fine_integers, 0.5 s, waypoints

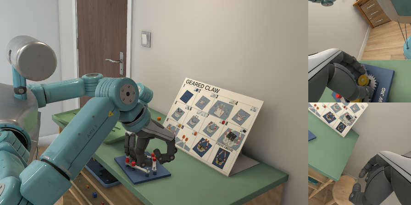R 490 -392 208, 0 0 -100, 99 15 0, 8, tips 18 30 107, 18 63 108, 6 43 74. L 530 5 55, 0 0 -100, 42 91 0, 30, tips 16 -24 125, 25 -69 126, 6 -69 125. Base. Camera 272 -1008 574, 30 90 -30, 95 -30 5
49031,-39180,20765,20483,23774,41,791,1767,3036,10662,1773,6331,10800,639,4323,7365,53045,542,5451,-6757,-30636,-22,3002,1553,-2402,12454,2455,-6882,12571,579,-6927,12533,0,0,0

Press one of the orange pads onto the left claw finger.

49008,-39279,20750,20483,23774,40,759,1765,2974,10667,1769,6317,10789,635,4345,7291,53045,542,7851,-6775,-30672,94,3034,1573,-2351,12454,2404,-6886,12570,578,-7019,12549,-1,11,-3
